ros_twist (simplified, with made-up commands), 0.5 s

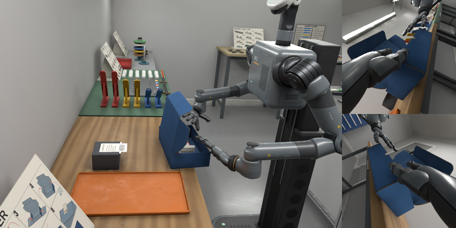R 409 -190 39, 61 46 -64, 6 78 62, 48, tips 71 87 86, 34 146 92, 6 156 97, -22 148 93. L 379 147 42, 69 -33 -64, -23 75 -63, 47, tips 71 -87 86, 34 -144 95, 6 -156 98, -22 -147 93. Base. Camera 665 1212 693, -12 -92 -37, -99 10 5

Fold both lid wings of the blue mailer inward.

right_twist: {linear: {x: 0.048, y: 0.002, z: 0.001}, angular: {x: 0.00, y: 0.00, z: -0.04}}
right_gripper: {position: 0.047}
right_thumb: {thumb_x: 0.000, thumb_y: 0.000, thumb_z: 0.000}
right_index: {index_x: 0.000, index_y: 0.000, index_z: 0.000}
right_middle: {middle_x: 0.000, middle_y: 0.000, middle_z: 0.000}
right_ring: {ring_x: 0.000, ring_y: 0.000, ring_z: 0.000}
left_twist: {linear: {x: 0.069, y: -0.011, z: -0.002}, angular: {x: 0.00, y: -0.02, z: -0.04}}
left_gripper: {position: 0.047}
left_thumb: {thumb_x: 0.000, thumb_y: 0.000, thumb_z: 0.000}
left_index: {index_x: 0.000, index_y: 0.000, index_z: 0.000}
left_middle: {middle_x: 0.000, middle_y: 0.000, middle_z: 0.000}
left_ring: {ring_x: 0.000, ring_y: 0.000, ring_z: 0.000}
cmd_vel: {linear: {x: 0.000, y: 0.000}, angular: {z: 0.000}}
